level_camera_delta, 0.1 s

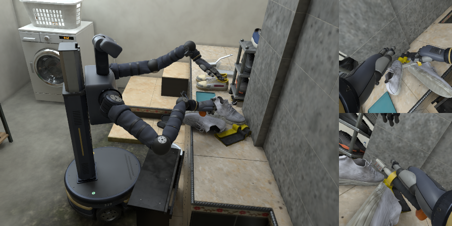R 302 766 1264, 56 79 25, 81 -58 3, 0, tips 67 95 78, 21 39 86, 5 36 76, -13 42 50, -29 43 46. L 250 624 1395, 7 98 -18, -92 13 38, 30, tips 55 -104 74, 27 -143 96, 4 -154 102, -18 -145 98, -40 -123 85. Base. Camera 1564, 3 53 85, 100 -6 0

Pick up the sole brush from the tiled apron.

R497493516506492488500t497500502i501499493m500500497r500501498l500500500 L507487499498491499501t500500500i500500500m500500500r500500500l500500500 B500500500
